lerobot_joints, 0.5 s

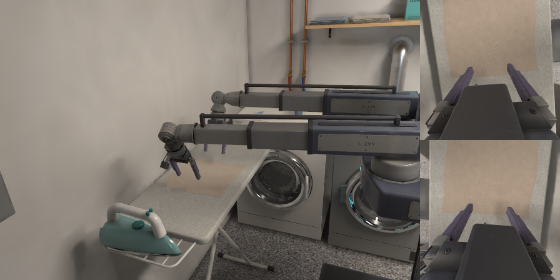R joints -4 157 157 23 -88 -85, 764 -30 947, 0 39 -92, 100 -2 -1, 80. L joints 11 169 164 23 -95 -101, 769 211 947, -1 -39 -92, -100 2 0, 80. Torso joints 677. Camera 137 1220 1596, 42 -82 -39, -90 -43 -8
{"right_j1.pos": -3.7, "right_j2.pos": 156.8, "right_j3.pos": 156.8, "right_j4.pos": 23.1, "right_j5.pos": -88.3, "right_j6.pos": -85.4, "right_grip.pos": 100, "left_j1.pos": 10.6, "left_j2.pos": 168.6, "left_j3.pos": 164.0, "left_j4.pos": 22.8, "left_j5.pos": -94.6, "left_j6.pos": -100.8, "left_grip.pos": 100, "t1.pos": 676.9}

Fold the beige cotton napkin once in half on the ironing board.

{"right_j1.pos": -3.3, "right_j2.pos": 156.5, "right_j3.pos": 156.5, "right_j4.pos": 24.2, "right_j5.pos": -88.4, "right_j6.pos": -85.8, "right_grip.pos": 100, "left_j1.pos": 10.9, "left_j2.pos": 169.2, "left_j3.pos": 164.7, "left_j4.pos": 23.6, "left_j5.pos": -94.9, "left_j6.pos": -101.0, "left_grip.pos": 100, "t1.pos": 625.9}
